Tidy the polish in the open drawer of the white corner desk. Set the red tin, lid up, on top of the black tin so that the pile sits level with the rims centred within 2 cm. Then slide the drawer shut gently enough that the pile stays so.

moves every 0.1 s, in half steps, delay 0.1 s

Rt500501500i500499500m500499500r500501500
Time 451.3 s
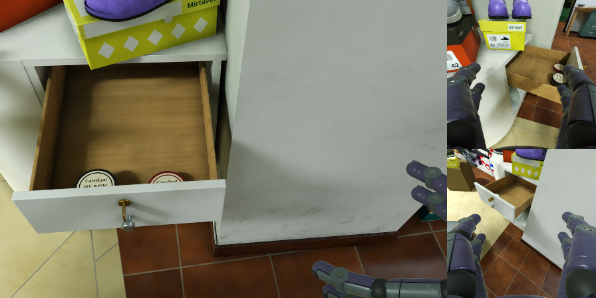C556 R554615301446551567572487568151t522413676i522587676m478587676r478413676e533630178 L395637369583532546548501412151t522588676i522412676m478412676r478588676e305661249

R488502509495504497500t500509500i500491500m500491500r500509500
R471504524488508495500t500512500i500488500m500488500r500512500
R450504539482514492500t500511500i500489500m500489500r500511500
R436506549477518489500t500507499i500490499m500490499r500510499
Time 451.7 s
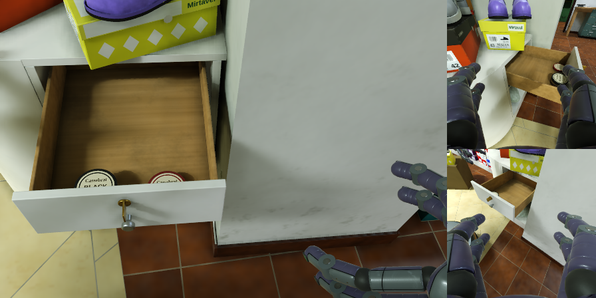C556 R550616304450557566574489566134t522423676i522577676m478577676r478423676e533630179 L395637369583532546548501412151t522588676i522412676m478412676r478588676e305661249

R429510555472520486500t500505500i500489500m500489500r500511500
R428510557472520486500t500505500i500489500m500489500r500511500
R428510557472520486500t500507500i500489500m500489500r500511500
R428508557474520486500t500508500i500496500m500496500r500504500
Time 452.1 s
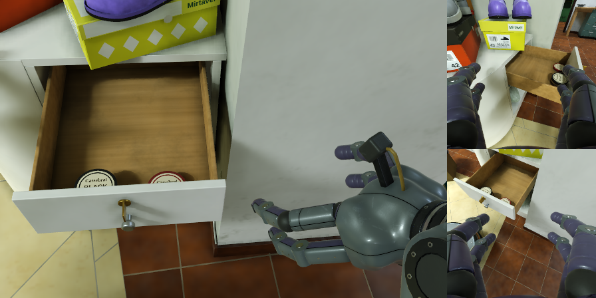C556 R535619316465574558583495556113t522431676i522564676m478564676r478437676e534627186 L395638369583532546548501412151t522588676i522412676m478412676r478588676e305661249

R428508557474522486500t500508500i500496500m500496500r500504500
R428510557472522486500i500499500m500499500r500501500
R428510559472520486500t500505501i500485500m500485500r500515500
R430510558472520486500t500501500i500498500m500498500r500502500
